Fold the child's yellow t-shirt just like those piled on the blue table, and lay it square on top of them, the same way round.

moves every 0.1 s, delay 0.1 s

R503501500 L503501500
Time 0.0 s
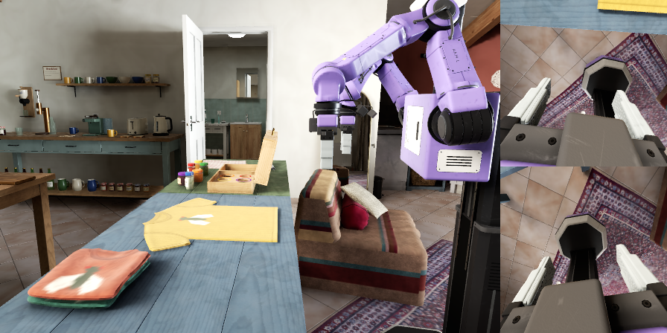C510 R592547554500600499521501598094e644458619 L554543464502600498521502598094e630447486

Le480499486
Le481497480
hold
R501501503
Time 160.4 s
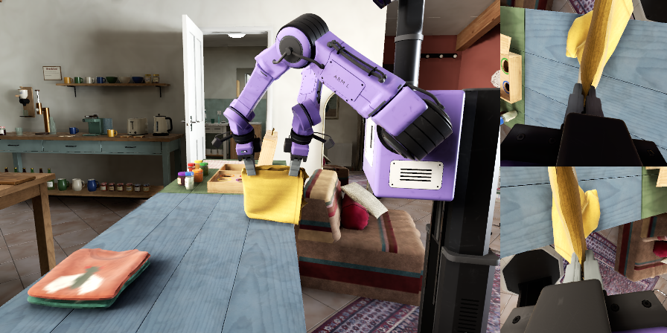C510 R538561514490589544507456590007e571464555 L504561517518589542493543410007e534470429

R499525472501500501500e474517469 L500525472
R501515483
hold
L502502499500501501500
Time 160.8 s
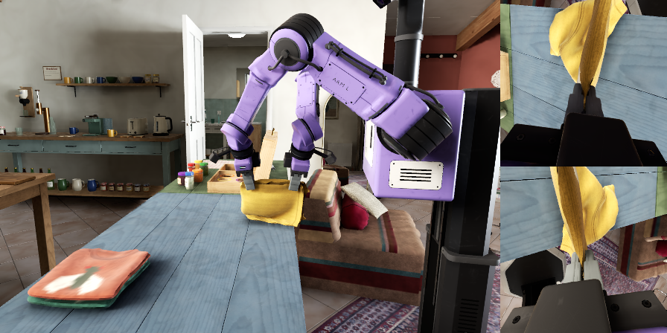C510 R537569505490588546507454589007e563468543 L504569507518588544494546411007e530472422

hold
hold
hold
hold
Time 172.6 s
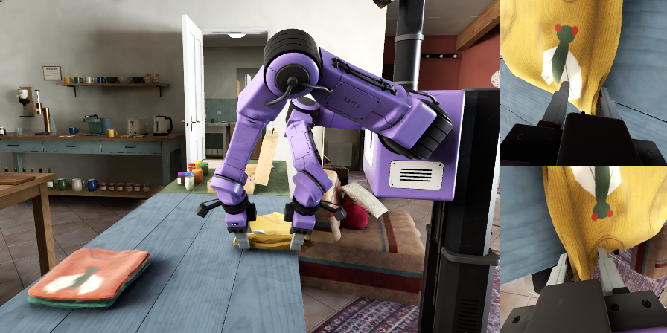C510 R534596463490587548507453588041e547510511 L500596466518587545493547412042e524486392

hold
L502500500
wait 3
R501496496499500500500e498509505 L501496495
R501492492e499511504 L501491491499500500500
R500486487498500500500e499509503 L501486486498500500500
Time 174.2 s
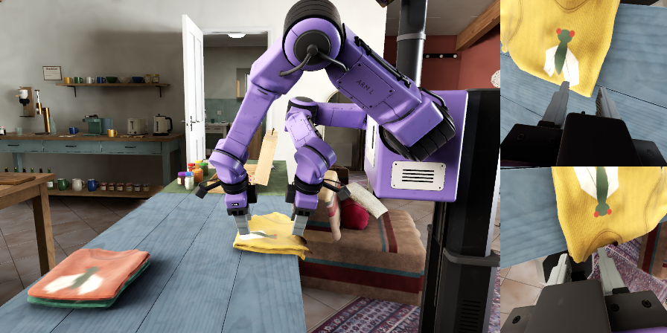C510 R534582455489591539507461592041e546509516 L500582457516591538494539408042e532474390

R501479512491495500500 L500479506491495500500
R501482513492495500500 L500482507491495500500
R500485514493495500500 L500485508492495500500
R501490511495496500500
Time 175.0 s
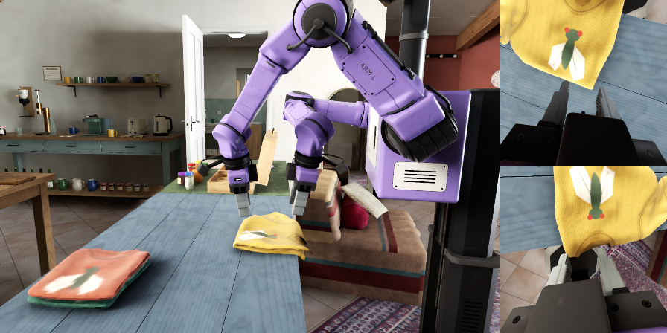C510 R534572461486596525499475597041e545505531 L500572460514596525501526403042e537464401

hold
R504500494
hold
R502501498 L502500498
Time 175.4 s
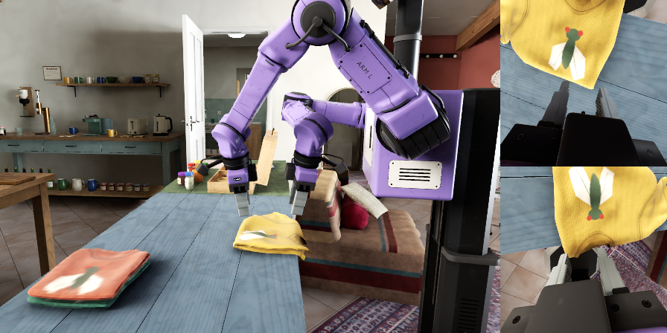C510 R534572460486596525499474597041e545504528 L500572460514596526501526403042e538464398

R502501500 L502500500
R502501500 L502500501
R502501500 L502500501
hold
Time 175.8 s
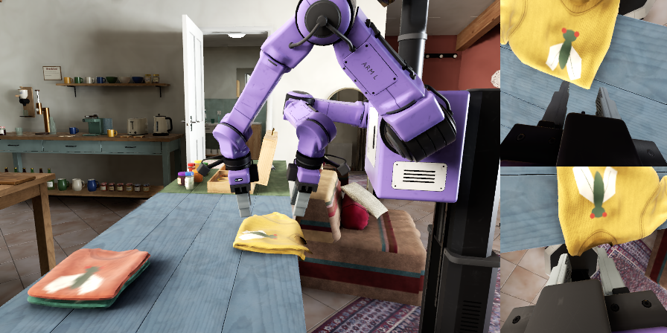C510 R534572458486596526499474597041e545505529 L501572458514596526501526404042e538464399

hold
hold
hold
hold
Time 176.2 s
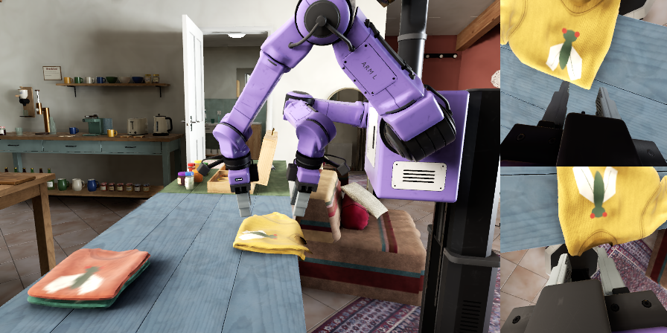C510 R534572459486596525499474597041e545505529 L501572458514596526501526403042e538464399

hold
B497500500
B486500500
B471500500
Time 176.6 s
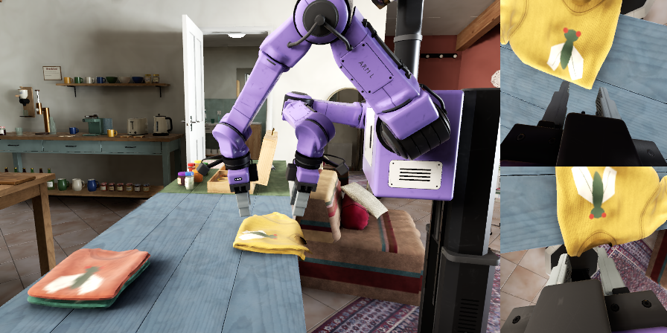C510 R534572459486596525499474597041e545504527 L500572459514596526501526403042e539463397

B456500500
B446500500
B441500500
B443500501
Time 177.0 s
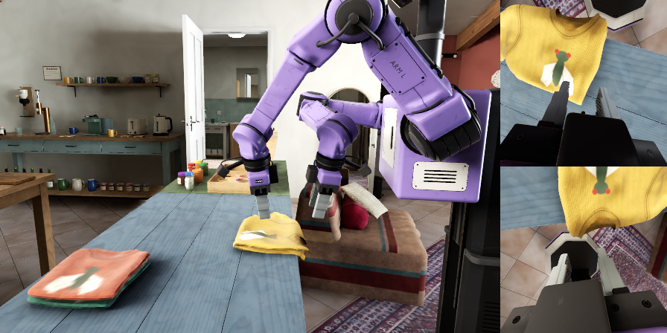C510 R550572455486596525499474597041e561504523 L516572454514596526501526403042e554463393

B451500501
B464500500
B480500500
hold
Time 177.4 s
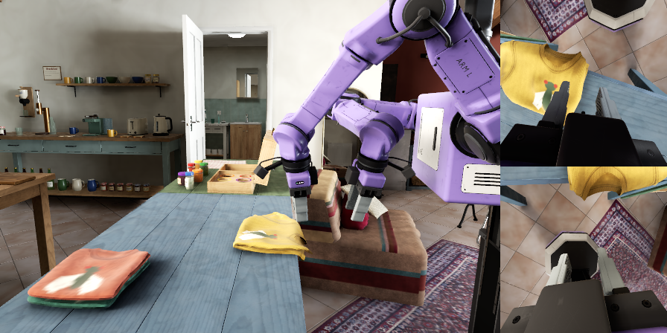C510 R571571448485595526499474596041e580504519 L537571448513595526501527404042e573463389

hold
hold
R500501507
hold
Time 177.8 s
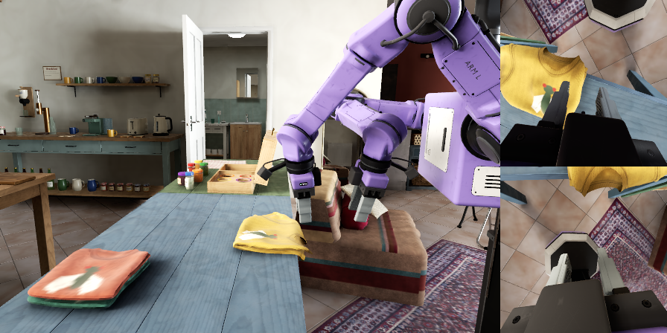C510 R570572450486596525499474597041e582505522 L537572449514596526501526403042e574464392

hold
hold
hold
hold
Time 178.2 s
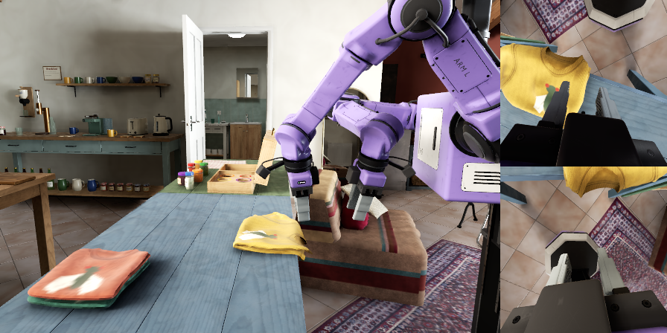C510 R571572450486596525499475597041e582504518 L537572450514596526501526403042e575463388

hold
hold
hold
hold
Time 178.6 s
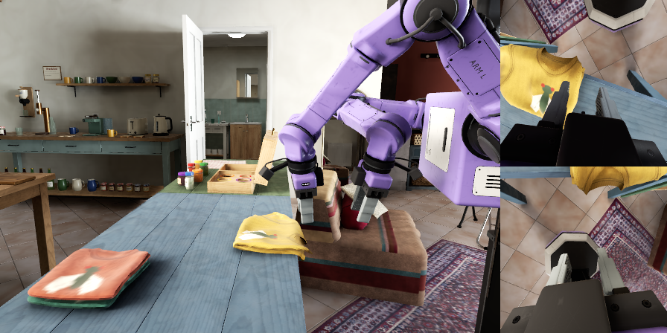C510 R572571447485595526499473596041e582505521 L538572447514595527501527404042e574464391

R499501507499499500506 L500502506500500500536
R498501509499495499500 L504501500502498501500
R495500512499491498500 L508501495504496502500
R492500516499487497500 L511502491506495503500
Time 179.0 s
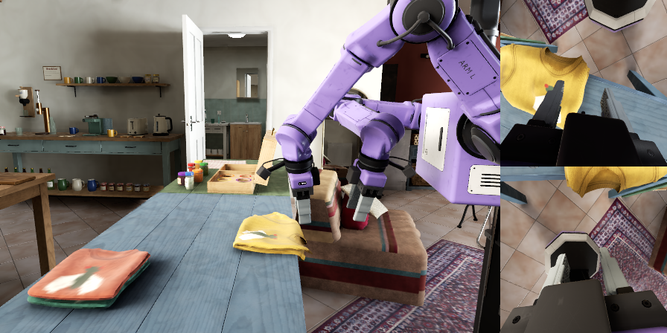C510 R570572451486596524498475597047e582505522 L537572451514596526501526403072e574464391

R490500517499485497500e500517526 L514502490508494503500
R489500519499484497500e501522532 L514503489509494504500
R488501524499483497500 L514504493509494504500
R486502530498483496500 L512505498508493504500
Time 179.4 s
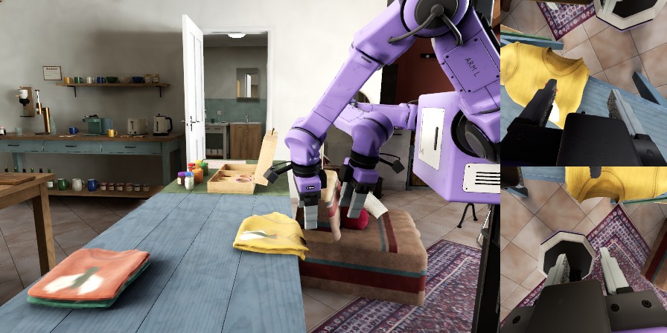C510 R567572456486597521483477596047e581508528 L540573448509594533506533406078e577463383

R484503533497482496500 L511506501508493504500
R483503535497481496500 L510507502508493503500
R483503536497481496500e510525532 L510507503508493504500
R484503535497480495500 L510507502508493504500
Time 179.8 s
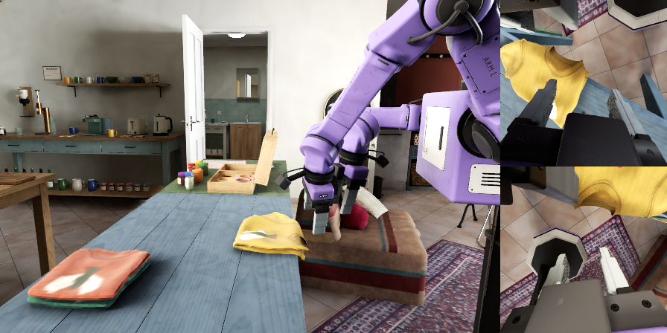C510 R562572464486598516464480591047e584514541 L544574446503591542511542410078e578463379

R484503534498480495500 L511507501509492504500
R485503533498480495500 L511507499509492504500
R485503530498479496500e511520519 L511507498510492504500
R486503528498479496500e513520521 L511507496510492504500
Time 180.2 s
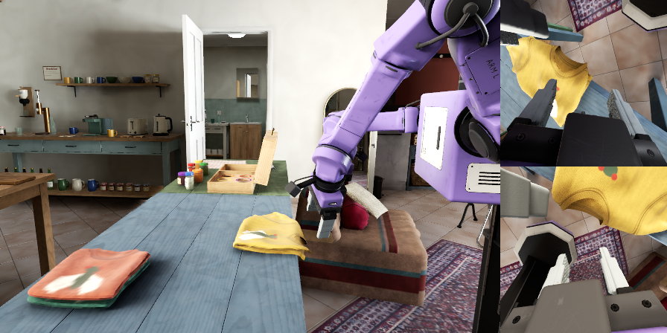C510 R557573475489599510445486582047e588521551 L546577447496586550516550415078e579465373

R487502527498479496500e514522520 L511507494511492505500
R487502528498479495500e515520520 L510508495510492505500
R486503532497478495500e514519517 L508509498510492505500
R485504534497478495500e514517516 L506510501509491504500
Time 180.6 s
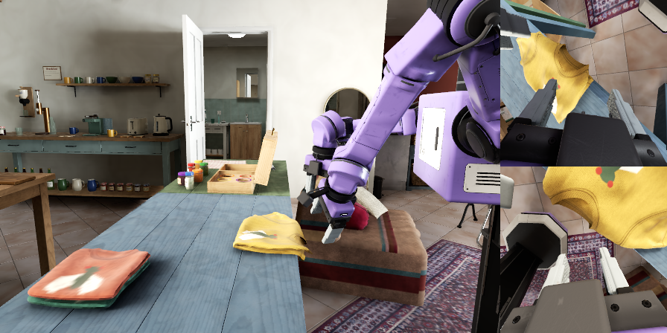C510 R552573483492600505427491568047e592526558 L549579446487580559521560423078e581470365

R485505535497478495500e512516512 L505510502510491504500
R485504534497478495500e510514509 L503510502510491504500e493529480
R486504532498478496500e508512506 L503510501510492505500e493530481
R487504529499476497500e507512505 L502510500510493505500e493531483
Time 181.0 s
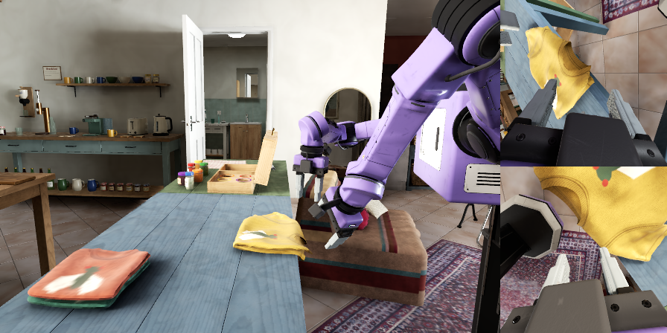C510 R547575494498600501413497549047e596531563 L550582446478573565524568431078e580477359

R487505528500475499500e507512504 L503510500510494505500e493533483
R487506529500474500500e507513503 L502510501510495505500e494535484
R487508530500474500500e507514502 L502511503509496505500e494536485
R487510530500475500500e506514501 L502512504509496505500e494536488
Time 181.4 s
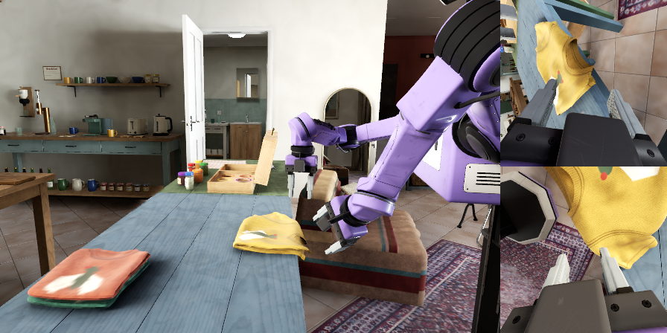C510 R542576502500600499403500525047e599534565 L550585446470564570525577441078e579486353

R487510529500475500500e505514499 L502512505509496505500e494536490
R488511527500476501500e504514498 L502512505509496504500e494537491
R488511526500476501500e504514497 L502512505509497504500e495537492
R489512525500476501500e503514496 L502513506509497504500e496537494
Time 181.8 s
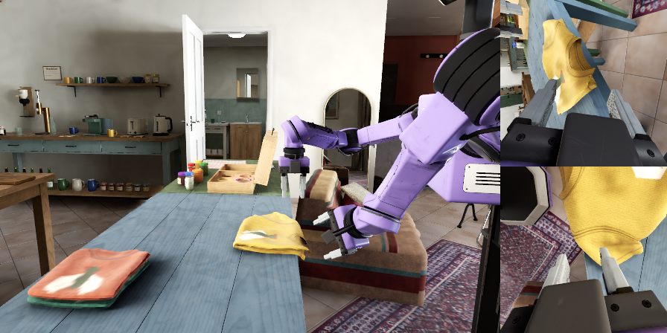C510 R538579511501600499400501499047e602538567 L550588448464556575523583449078e578496349

R490513525501477501500e502513495 L502513506509497505500
R490514524501477501500e501512495 L503513506508496504500
R490513523500478501500e501511494 L503512505508497504500
R491513522500479500500e500511493 L503512505507497504500
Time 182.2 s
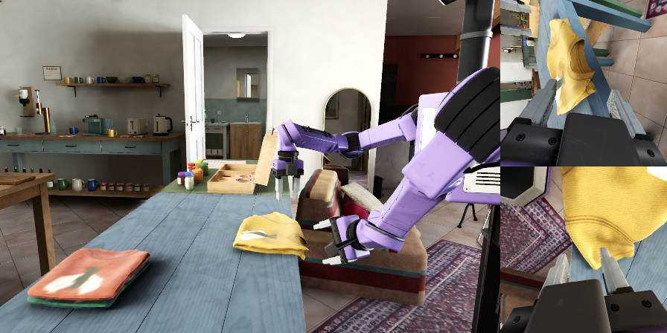C510 R534582519500600499403500474047e604541567 L550592450459547578521588458078e577507347

R492512521500480500500 L503512506507497504500
R492513520500481500500 L502512506507497504500
R493511518500482501500 L502511506507497503500
R495509513500487501500 L502509505
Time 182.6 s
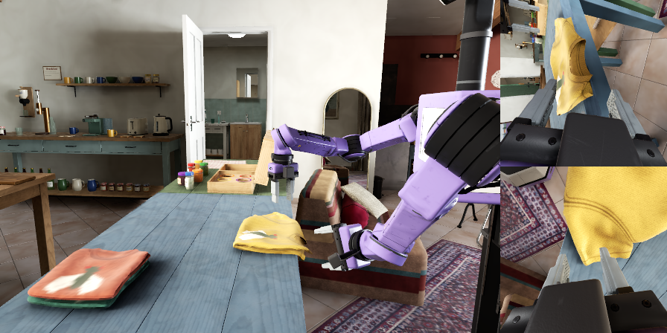C510 R531586525501600499411500454047e605544567 L550596452455540580519592465078e575514348

L503505503503499501500
hold
hold
hold
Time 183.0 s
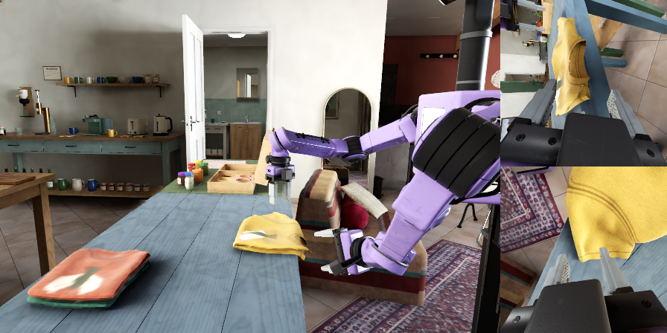C510 R529588528500600499417500444047e606545567 L551598453453535581518594470078e573517350

L501501500
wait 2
R502500501 L501501501
R501499503 L500501503
R500499504 L499502504
L500502504
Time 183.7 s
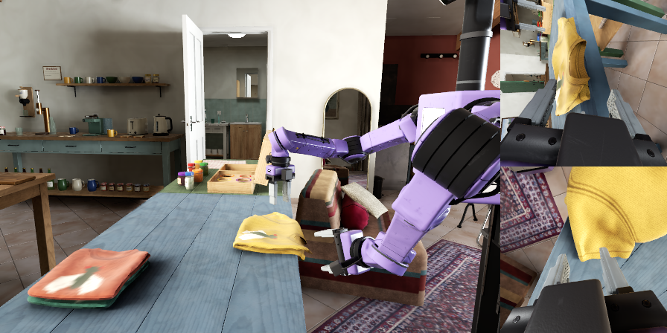C510 R529588528500600499417500444047e606545567 L551598453453535581518594470078e573517351

R500500503
L501501501
hold
hold
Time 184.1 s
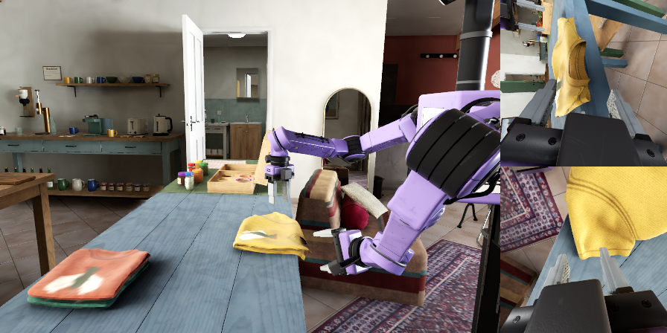C510 R529588529500600499417500444047e606545567 L550598454453535581518594470078e572518352

R502503500 L500501502
R502507499 L499503505500500501500
R502511498500499500500e496508490 L498504508e491505511
R502514497 L497505510501500501500
R502516496 L496505512
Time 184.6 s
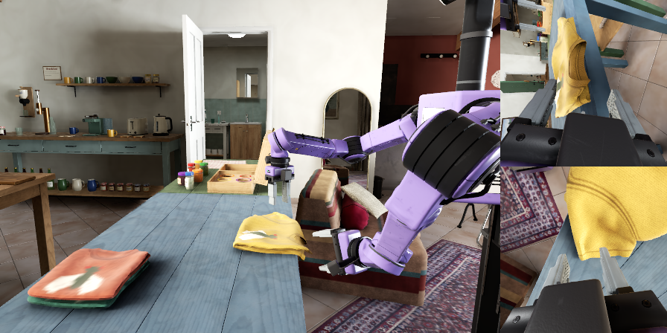C510 R529589529500600499417500444047e606546567 L550599455453535581517594470078e571518353

R503518496501500500500 L495504514
R503518496 L495504515
R503519496 L495503516
R503518496e498510490 L495503515
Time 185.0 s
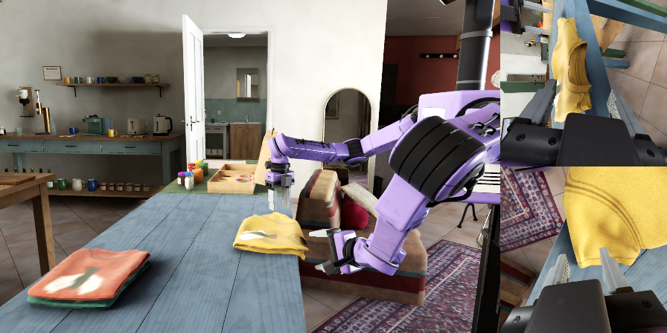C510 R529594528500600500418500443047e606548565 L548600459452534581517594471078e568520357

R503517497 L494502515
R502514497 L495501513
R502512498 L496501510
R502508499 L498500507
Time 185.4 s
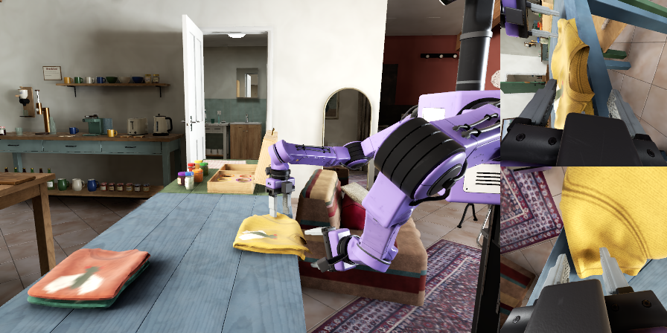C510 R529600527500600500418500443047e607551564 L546600463452534581517594471078e564521361

hold
hold
hold
hold
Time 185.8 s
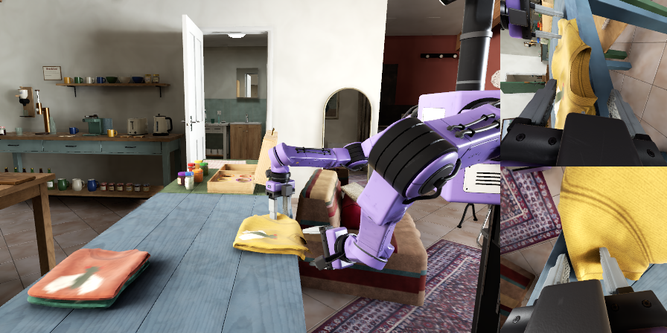C510 R530602527500600500418500443047e607551564 L545600465452534581517594471078e563521363

R502501500500499500495 L501501500500500501495
hold
R502501500500500500495 L502500500500500500495
L502500500500500500500
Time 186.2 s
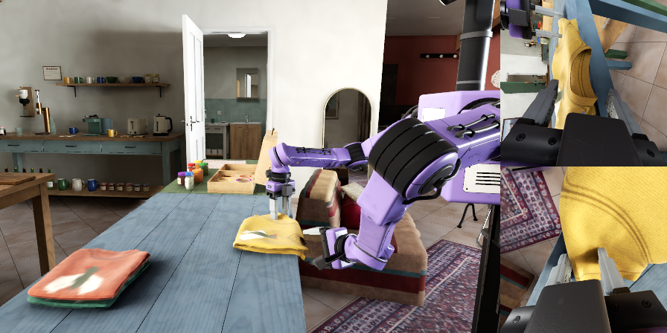C510 R530602526500600500418500443039e607552564 L545600465452534581517594471068e563521363

R501501500500500500495 L502500500500500500495
hold
R501501500500500500495 L501501500500500500495
hold
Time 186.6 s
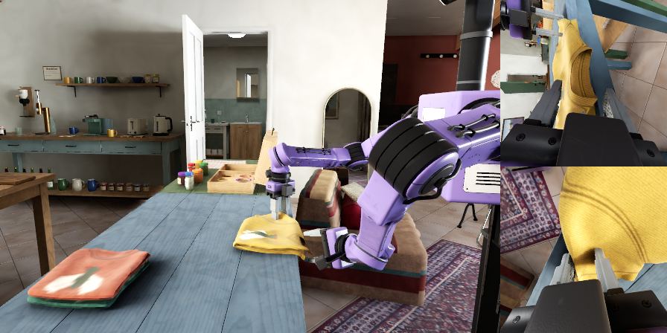C510 R529602526500600500418500443029e607552564 L545600465452534581517594471058e563521363

R502501501500500500495 L501500500500500500495
hold
R502501501500500500495 L501500501500500500495
hold
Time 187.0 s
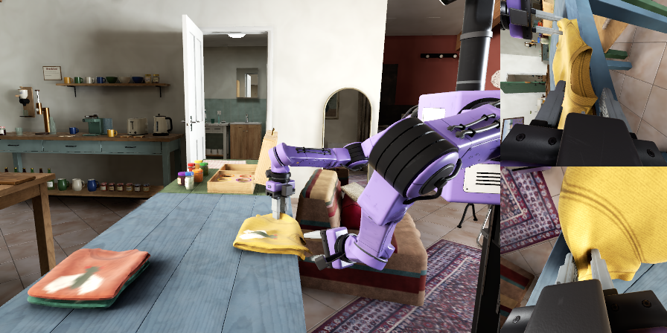C510 R529602526500600500418500443019e607551564 L545600465452534581517594471048e563521363

R502501500501500500495 L501501501500500500495
hold
R502501500500500500495 L502501500500500500495
R501501501500500500500
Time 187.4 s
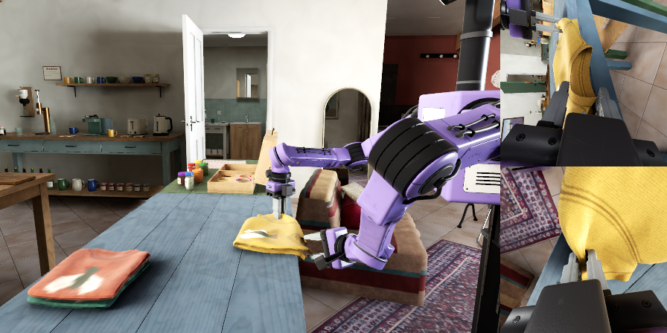C510 R530602526500600500418500443009e607551564 L545600465452534581517594471038e563521363

R501501501500500500497 L502500500500500500495
hold
R502501501500500500497 L501500500500500500495
hold
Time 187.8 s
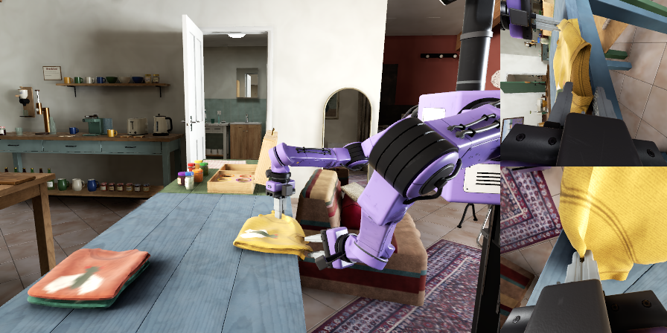C510 R530602526500600500418500443004e607551564 L545600465452534581517594471028e563521363

L501501501500500501495
R501501500500500500505
L501501501500500500495
hold
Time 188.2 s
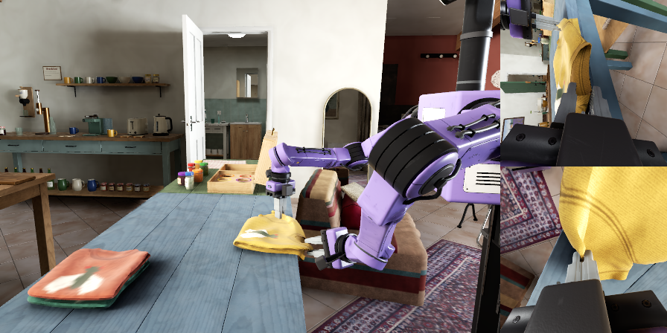C510 R530601526500600500418500443004e607551564 L545600465452533581517594471018e563521363

L501501500499500500495
hold
L502501500500500500496
L501500500500500500500
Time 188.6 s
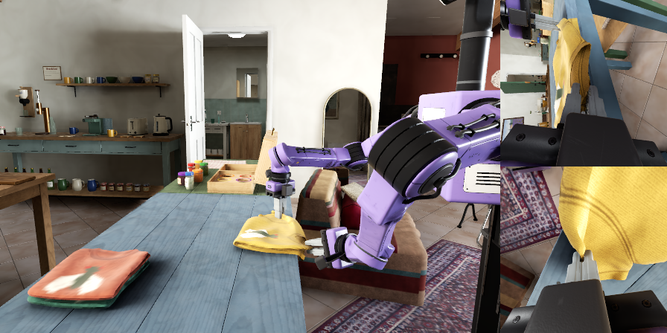C510 R530601526500600500418500443004e607551564 L545600465452534581517594471008e563521363

L501500500500500500497
hold
hold
hold
L501501501500500500497
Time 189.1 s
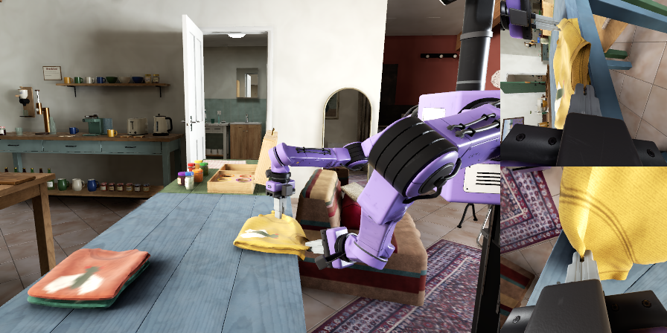C510 R530601526500600500418500443004e607551564 L545600465452534581517594471003e563521363

L501500501
L500499501
L500498500500500500505
L500498500
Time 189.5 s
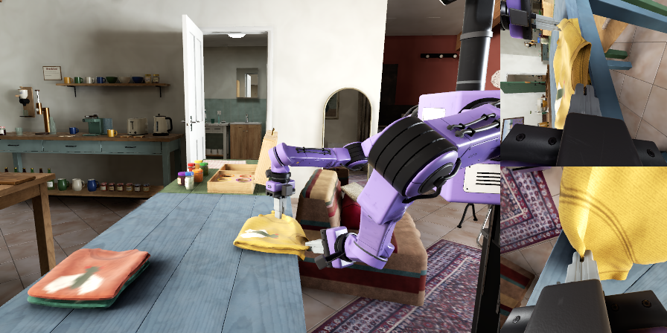C510 R530601526500600500418500443004e607551564 L545600465452534581517594471002e563520363

hold
hold
hold
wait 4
R502498500 L500495500500500499500
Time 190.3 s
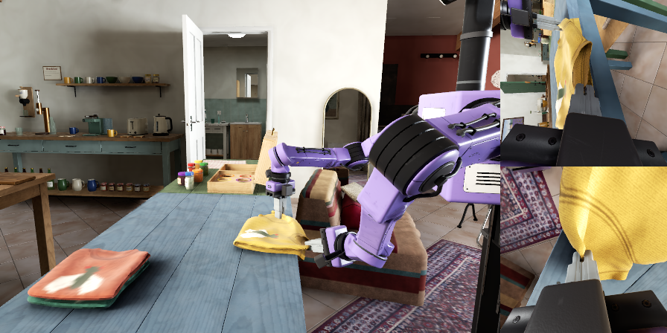C510 R530601526500600500418500443004e607551564 L545599465452534581517594471003e563520363

R501494500500501500500 L500489500501499498500
R501490499 L499483500501499497500
R501487499500502500500e493497495 L499480500502498495500
R501486498500503500500e493496495 L498477500503498493500
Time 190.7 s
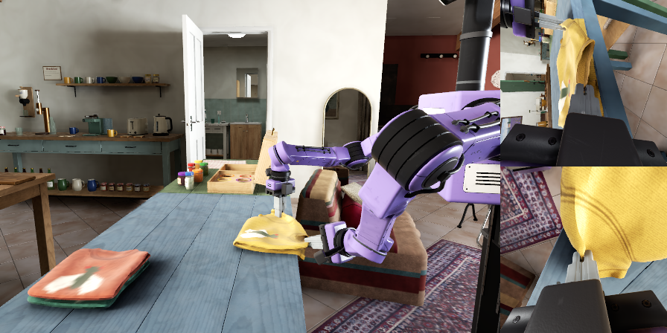C510 R529600526500600500417500444004e607551564 L544596465452534581519594472003e564518362

R501485498500503500500e493497494 L497476500503497492500
R500485498500504501500 L495474500504496489500
R499485497500505501500 L494473500505494487500e508484490
R498485497500506500500 L490472500507493484500
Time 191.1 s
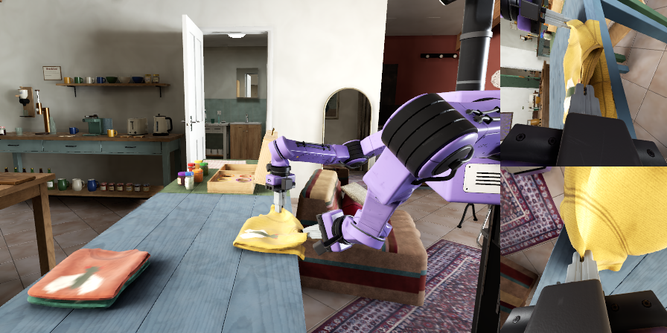C510 R529595526500600500416500446004e606549564 L542588465453536580529593476003e566513359

R498486496500506500500 L490473500508492482500
R498490497500505500500 L492480500506494486500
L496488500504496491500
hold
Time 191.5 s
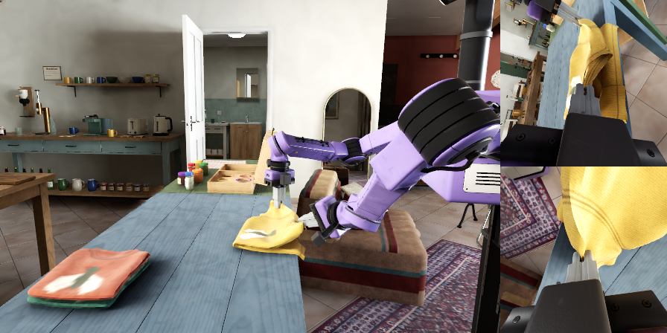C510 R528591525500600500413500451004e604547564 L539581465453538580546588485003e570508354

hold
R502500500
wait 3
R501498500500502500500 L498496500501498496500
R499496499500503500500 L495492500503496492500
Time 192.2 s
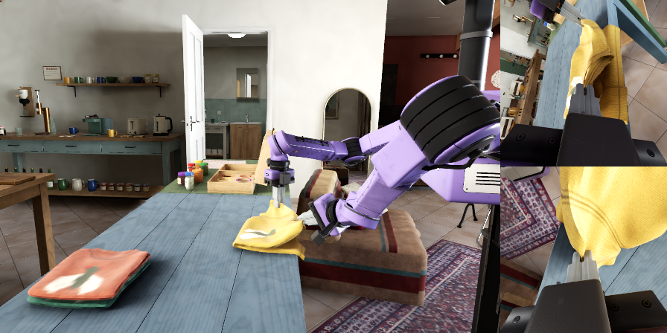C510 R528591524500600500412500452004e604547564 L539580465453538580547587486003e570508354

R498493498500504500500 L492487499505494488500
R498492497500505500500 L491485499506494486500
R498492497500506500500 L490483499506493484500
R497492497500507500500 L488483500506493484500
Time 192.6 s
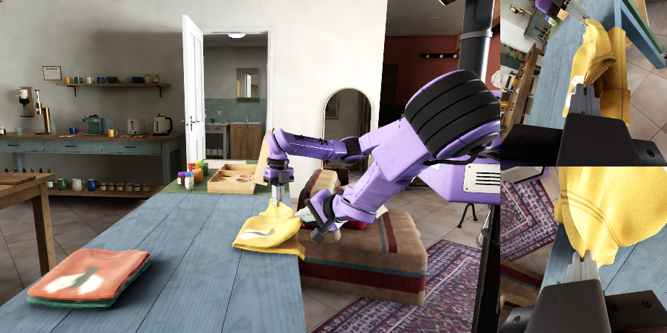C510 R527589524500600500411500455004e603546564 L537577465453540579556582492003e571506353

R497492497500507500500 L487482500506492484500
R496491497500507500500 L486483500506492484500
R496491497500507500500 L485483500506492484500
R496492497500508500500e491497489 L484484499506492484500
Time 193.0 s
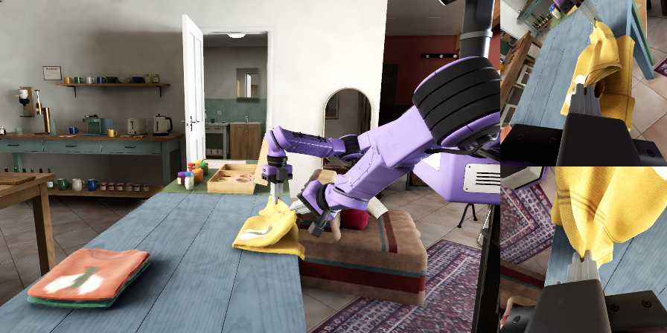C510 R526587523500600500408500462004e601544563 L533572465454542578570572502003e573502352

R496492497500508501500 L483485499505492485500
R496493497500507501500 L483485500505492485500
R497493498500507501500 L483487500505492486500
R497494498500507500500 L484488500505492487500
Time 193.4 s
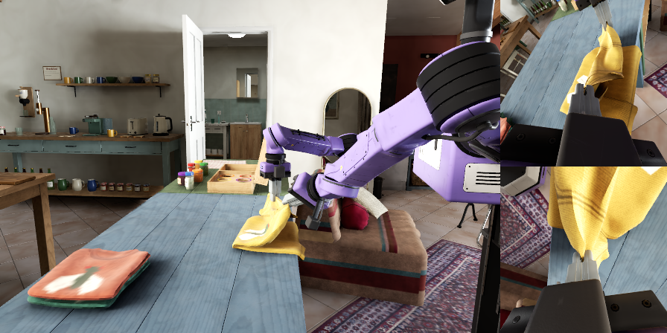C510 R524584522500600500405500469004e599542561 L527567464455545577580559512003e574497353

R497495498500507500500 L485490500504493488500
R497496498500506500500 L486491500503494490500
R497496498500505500500 L488492500503495491500
R498497499500504500500 L490493500503495492500
